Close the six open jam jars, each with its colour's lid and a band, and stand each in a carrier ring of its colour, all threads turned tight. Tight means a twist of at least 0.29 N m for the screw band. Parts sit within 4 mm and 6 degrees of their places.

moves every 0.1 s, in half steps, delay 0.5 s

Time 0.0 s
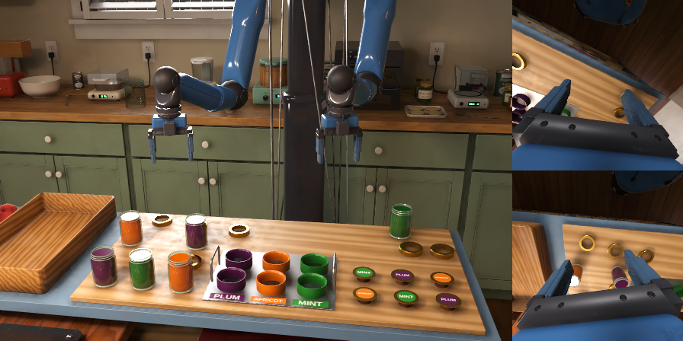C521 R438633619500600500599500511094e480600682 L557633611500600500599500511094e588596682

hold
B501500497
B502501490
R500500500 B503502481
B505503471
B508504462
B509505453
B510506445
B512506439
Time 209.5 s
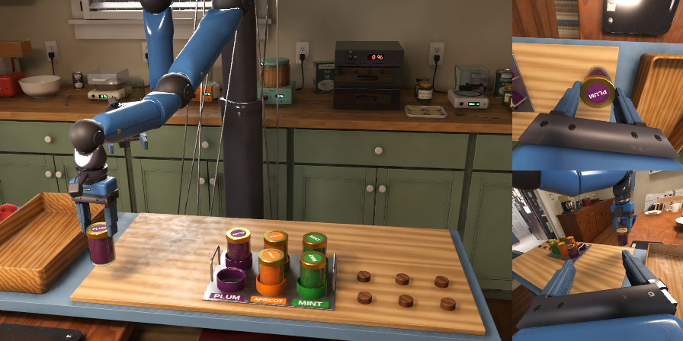C521 R408623620536517408407500464086e412618750 L407646533500600500405500531059e446579603

L518472534500444502500
L526482546500434502500
L530494551500432500500
L531500555500432500500
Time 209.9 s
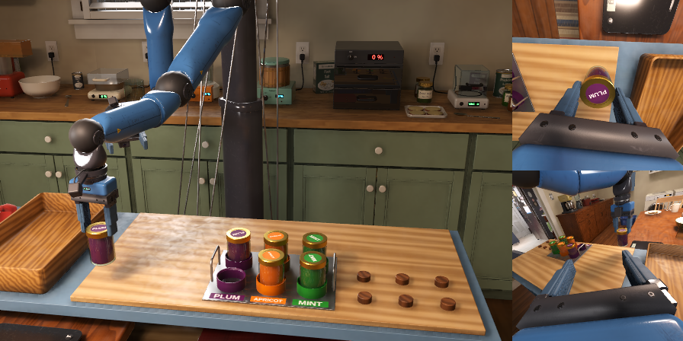C521 R408623620536517408407500464086e412617750 L407646533500600500405500531059e446578603

L529504555500432502500
L530506553500434502500
L530508553501434502500
L530508553501432502500
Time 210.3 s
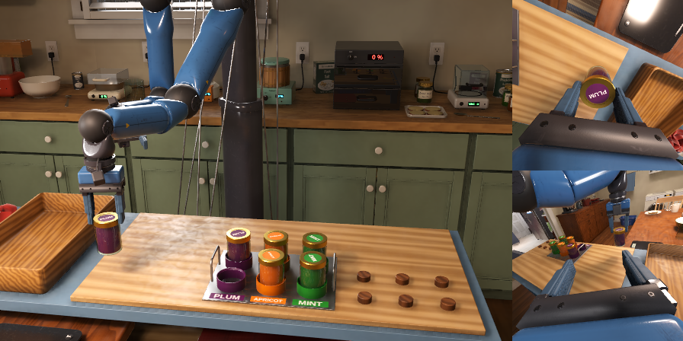C521 R408623620536517408407500464086e412617750 L411643541499600499400499491059e450588610

L530506553500432502500
L530506553500434502500
R502502500 L528506552501434502500
R515520491 L528506552501432502500
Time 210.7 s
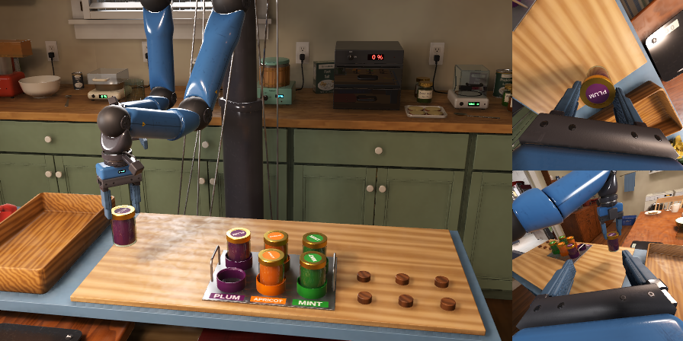C521 R408623620536517408407500464086e412617750 L418644552499600498418498443059e456599621

R530540479498500500500 L530506553501432502500
R543558470498500501500 L530506553501434502500
R551570463498500501500 L530506551501434502500
R553574462498500501500 L529506549501436502500
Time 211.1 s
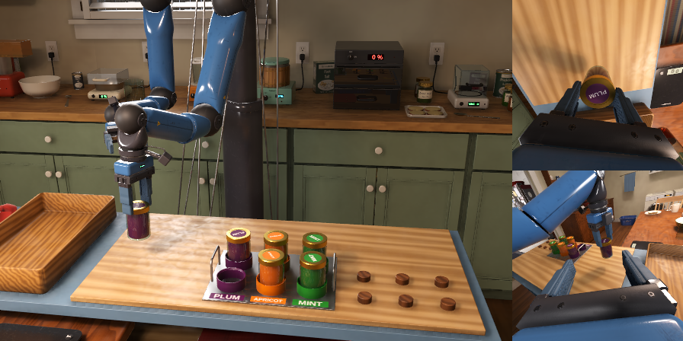C521 R408623620536517408407500464086e412617750 L424646564498600496458496410059e462607632

R553576462497502503500 L527506548501438504500
R553576462497502503500 L522504543501446504500
R553574460498500501500 L518504534501456502500
R550564449 L514502524502468500500
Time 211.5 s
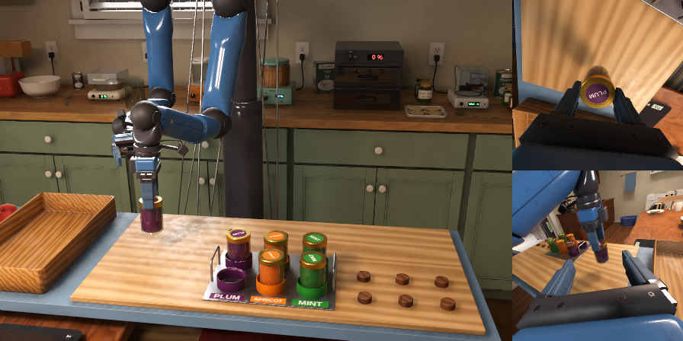C521 R415633615536516408407499464086e411617747 L430647576498600496508496400059e468612643

R545552435 L510502517502478500500
R538532431 L504500509500488502500
R529518433
R522510446 L500498500500500500500
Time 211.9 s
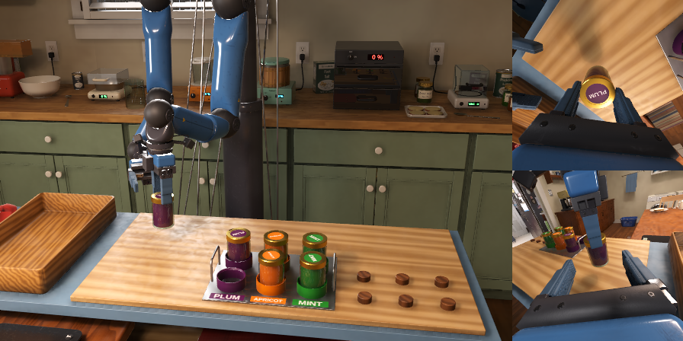C521 R427650606535514407407497464086e411616738 L436649586497600495550497414059e474615654

R516506461 L500496500
R507504479
R501500494
hold
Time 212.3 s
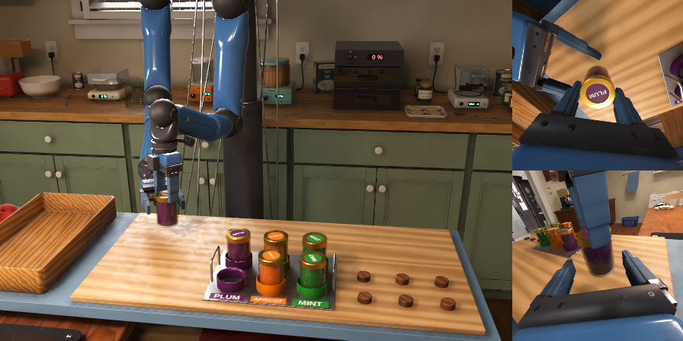C521 R436660592535513407407497464086e413611717 L437650589497600495562498422059e476616658

hold
hold
hold
R498500500500500500460
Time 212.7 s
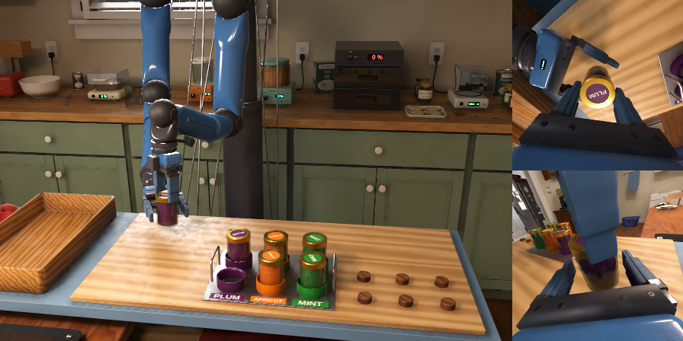C521 R439661584535514407407497464086e415603701 L437650589497600495562498422059e476616658

R497500497500500500460
R498498500500500500460
L500498502500504500500
L501498502499526498500
R500498500500500500460 L501496502499548498500
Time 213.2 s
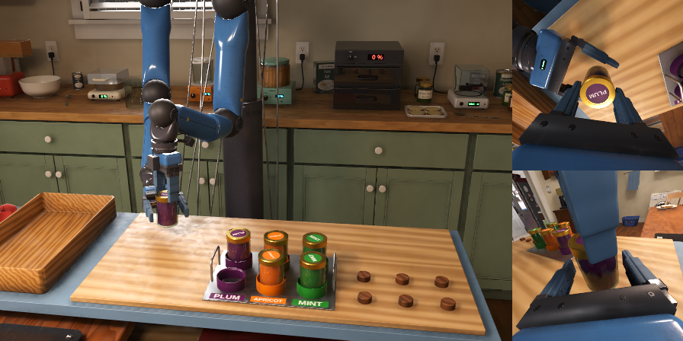C521 R439661584535514407407497464086e415603701 L437650589497600495562498422059e476616658

R500500500500500500460 L500496500499556498500
R500500500500500500490 L500498500499560498500
R500500500500500500490 L500496502499560498500
R500500500500500500490 L500496502499560498500
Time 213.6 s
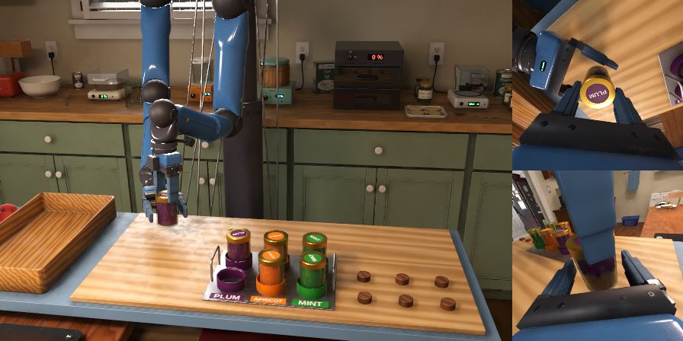C521 R439661584535514407407497464076e415602701 L437650589497600495561498421059e476616658

L500496502499560498500
L501496502499560498500
R500500500500500500500 L500498502500490500500
L500498502
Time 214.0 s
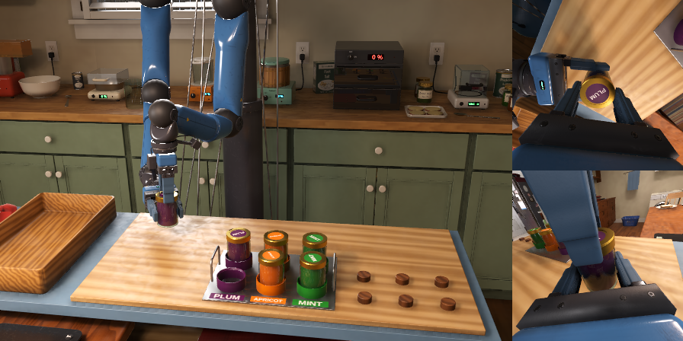C521 R439661584535514407407496464060e415602701 L438650589497600495525496403059e476616658

R500498498
hold
hold
L500498502500526500500
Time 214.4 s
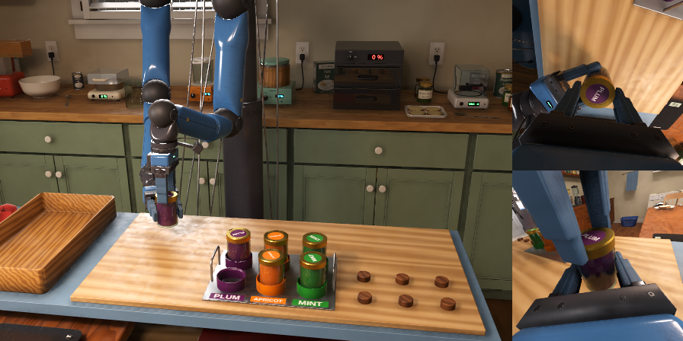C521 R438661584534514407406496466059e415603701 L437650588497600495481494402059e476616658

L500498502499554498500
L500498502499564498500
L500500502499568498500
L499500504499570496500
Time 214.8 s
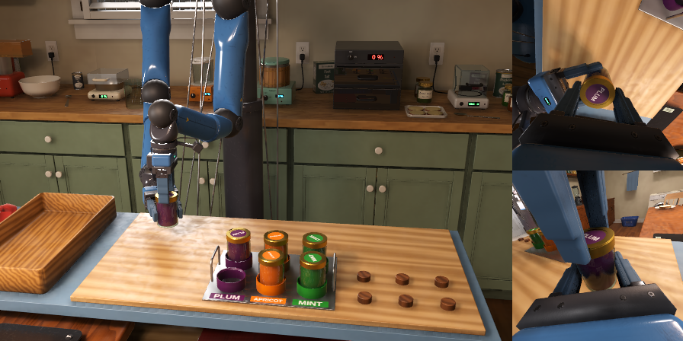C521 R438661584534514407406496465058e415602701 L437650588498600495495495400059e476616658

L500500502497566497490
L500500500498542500490
L501502502500518500490
hold
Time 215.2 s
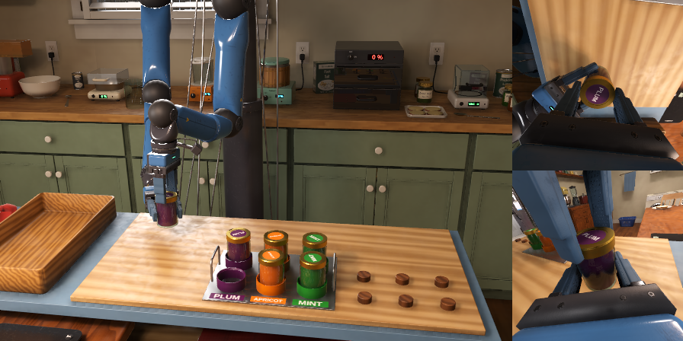C521 R438661584532514406405496468058e415603702 L437650588497600495467494406059e476616658

hold
hold
hold
R502496499500494500528
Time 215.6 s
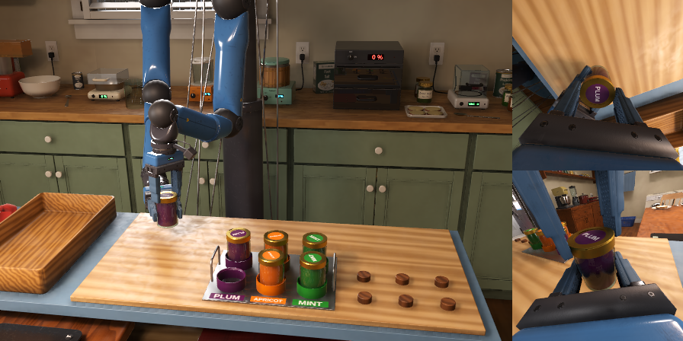C521 R438661584532514406406496467058e415603702 L437650588497600495432494427060e476616658

hold
hold
L500498502
hold
hold
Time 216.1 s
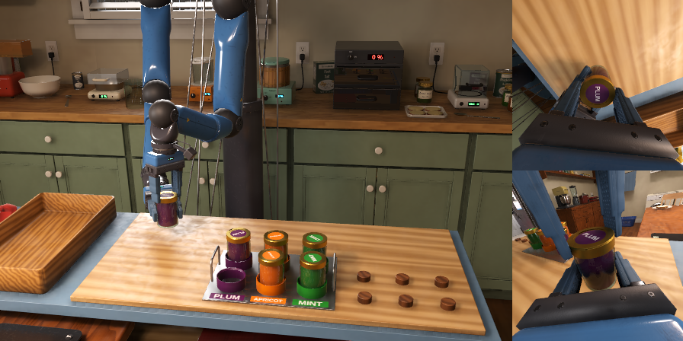C521 R438661584532514406406496467058e415603702 L437650588497600495431494428059e476616658

R496500516 L509494488500492500500
R486496540 L525486467500482500500
R478490564 L536480447500472500500
R469480581 L543476435497466503500
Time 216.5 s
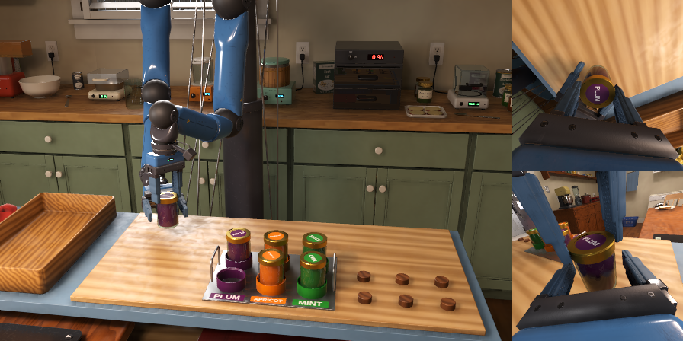C521 R439660584534514407406496465086e415603701 L437650589497600495429494429059e476616658

R461468587500500498500 L549474430495464503500
R456456584 L551474428495464503500
R452448577500498498500 L551474428498462501500
R453444571503498497500 L551474428500462502500
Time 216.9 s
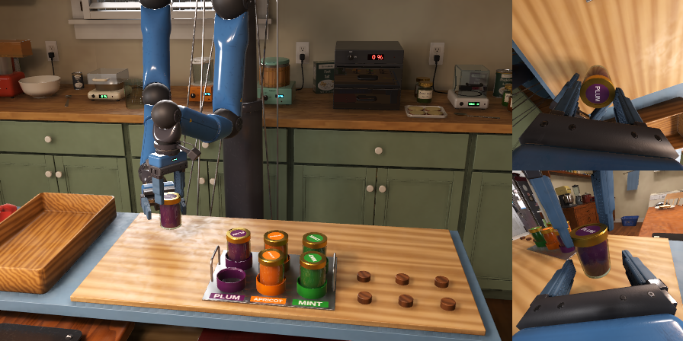C521 R436660590535514407407496464086e414607708 L441649584497600495436495423059e476616656

R455446565503498497500 L551474428500464500500
R461452558503498497500 L551474428502464500500
R467460549 L551474428502462500500
R476470539500498498500 L551474430500462500500
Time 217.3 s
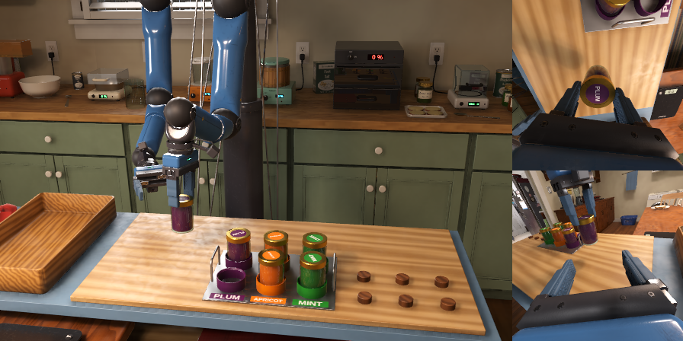C521 R427653608535515407407497464086e411616734 L452644568496600492460491409059e475614646

R485480525 L551476430502462500500
R493490511 L550478432508464500500
R498496501500500500500 L548490432511464499500
L546512433506464500500
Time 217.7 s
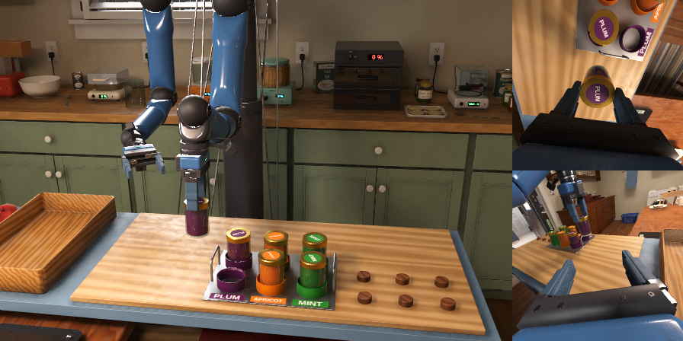C521 R418642622536517408407500463086e412617751 L463639552498600493488493401059e476609632

L538534446502464500500
R501500502 L525550467500468500500
L512554486499474498500
L503546497499480498500
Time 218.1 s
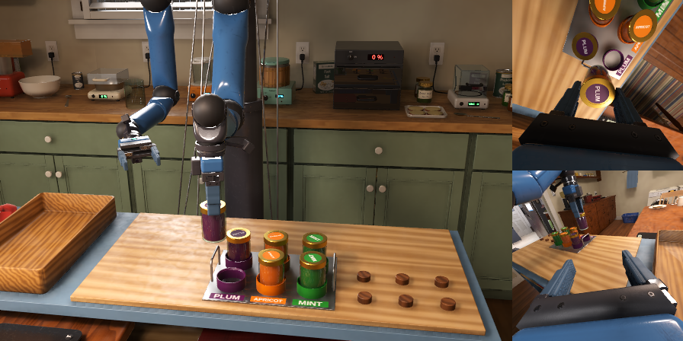C521 R415638626537517409407500462086e414617756 L475635537500600497517497401059e479601617

L500530502500486500500
L500512502
hold
hold
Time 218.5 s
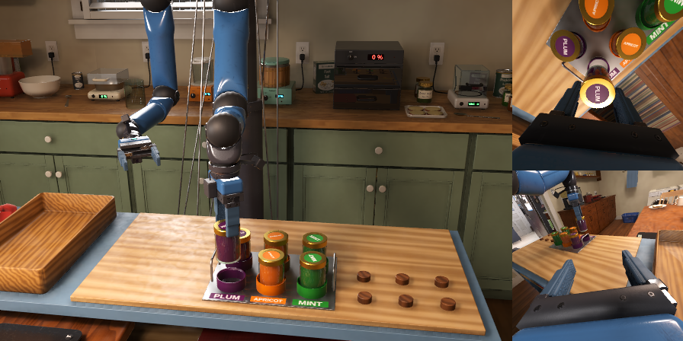C521 R415638626537518409407500462086e414617756 L482644526500600500541500409059e482593606

hold
hold
hold
hold
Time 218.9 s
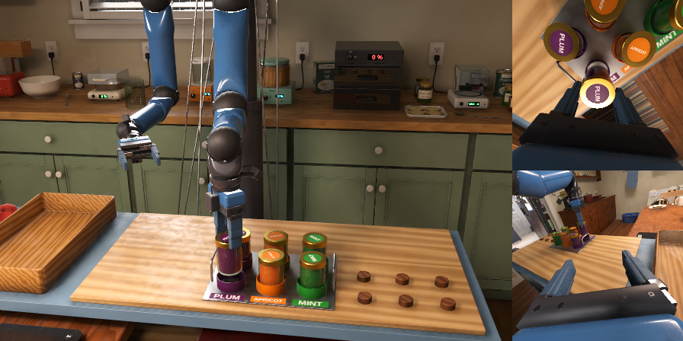C521 R415638626537517409407500462086e414617756 L482650526500600500549500413059e482592606

R500498502
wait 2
L501510502500496500500
R500498500 L505526503
L503532503500498500500
L502530500
L500526500
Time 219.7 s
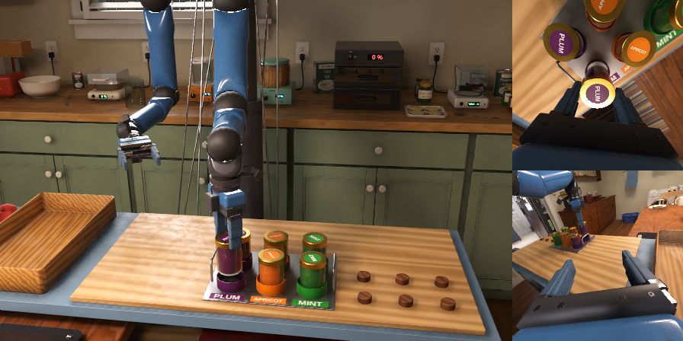C521 R415638626537517409407500462086e414617756 L482650526500600500549500413059e482592606

L500520500
L500510502
hold
hold
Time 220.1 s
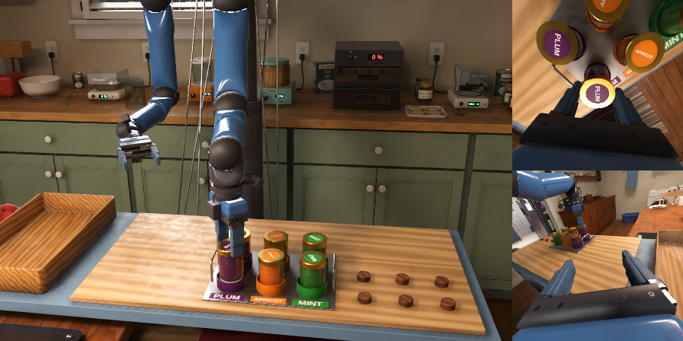C521 R415638626537517409407500462086e414617756 L483656527500600500551500414059e482593606

hold
L500500502500500500515
hold
hold
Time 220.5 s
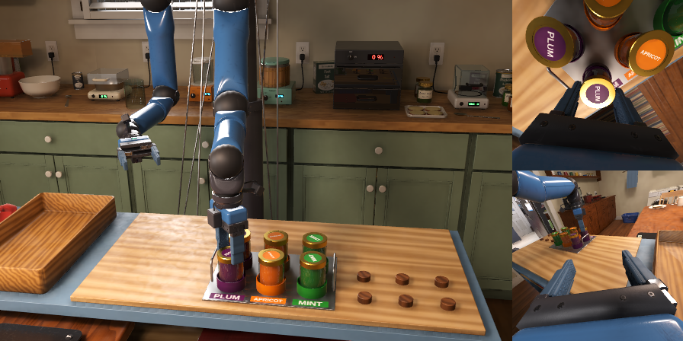C521 R415638626537517409407500462086e414617756 L483660526500600500551500414059e482592606

L500500500
L500496500
L500474506
L500450516
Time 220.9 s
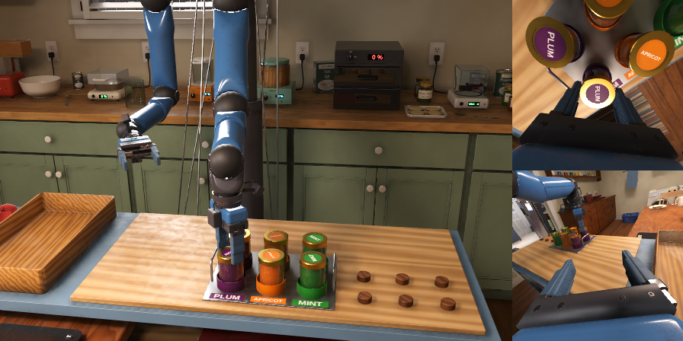C521 R415638626537517409407500462086e414617756 L483660527500600499551499414061e482593606

L501438537
L500440556
L499450560
L501460554
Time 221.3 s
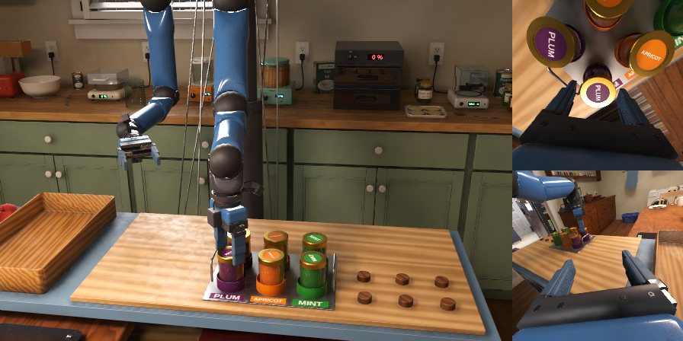C521 R415638626537517409407500462086e414617756 L483659527500600500551499414074e482593606

L500470541
L501480529
L500490516
L500496506
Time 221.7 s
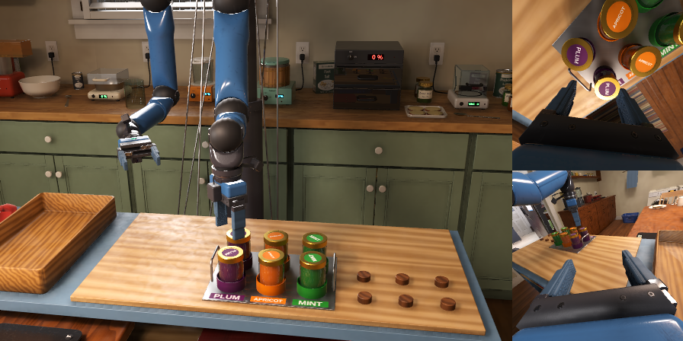C521 R415638626537517409407500462086e414617756 L483646536500600499551499414074e482599614

hold
hold
hold
hold
